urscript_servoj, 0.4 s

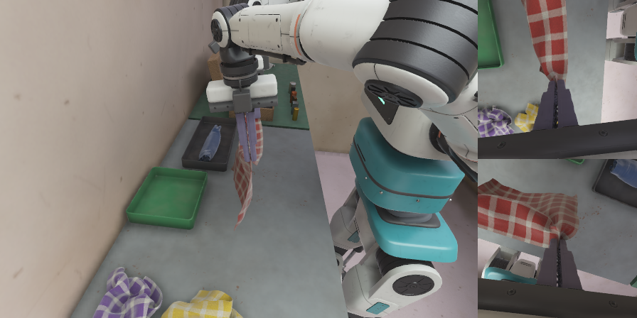R joints 126 17 -117 87 134 -85 46, 427 -73 287, -17 0 -99, 19 -98 -3, 3. L joints 127 27 -117 92 -50 87 -31, 426 135 287, -17 0 -99, -98 -9 17, 3. Torso joints 388. Base. Camera 409 623 624, 7 -81 -58, -99 -11 4
servoj([2.2007, 0.3027, -2.0374, 1.5157, 2.3342, -1.4871, 0.7964]) # right
rq_move(249) # right
servoj([2.2129, 0.4786, -2.0504, 1.6109, -0.8703, 1.5236, -0.5463]) # left
rq_move(250) # left
set_torso([0.388])
set_base([0.000, 0.000, 0.0000])

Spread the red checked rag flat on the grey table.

servoj([2.1779, 0.2458, -2.0596, 1.3728, 2.2272, -1.4250, 0.7297]) # right
rq_move(245) # right
servoj([2.1904, 0.4318, -2.0645, 1.4779, -0.9869, 1.4599, -0.6161]) # left
rq_move(243) # left
set_base([0.000, 0.000, -0.0004])
